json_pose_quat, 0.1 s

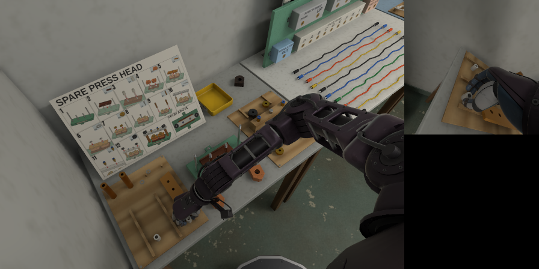R 405 -113 24, 0 0 -100, 73 68 0, 16, tips 13 25 104, 20 54 105, 6 52 105, -8 34 56, -18 33 50. Base. Camera 248 50 741, 27 -51 -81, -92 -39 -6
{"arm": {"position": [0.405, -0.113, 0.024], "rotation": [0.000, 0.397, 0.918, 0.000], "gripper": 0.016, "thumb": [0.013, 0.025, 0.104], "index": [0.020, 0.054, 0.105], "middle": [0.006, 0.052, 0.105], "ring": [-0.008, 0.034, 0.056], "little": [-0.018, 0.033, 0.050]}, "base": [0.000, 0.000, 0.000]}

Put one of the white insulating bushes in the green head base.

{"arm": {"position": [0.404, -0.113, 0.024], "gripper": 0.009, "thumb": [0.013, 0.028, 0.104], "index": [0.020, 0.050, 0.105], "middle": [0.006, 0.048, 0.105], "little": [-0.017, 0.033, 0.050]}}
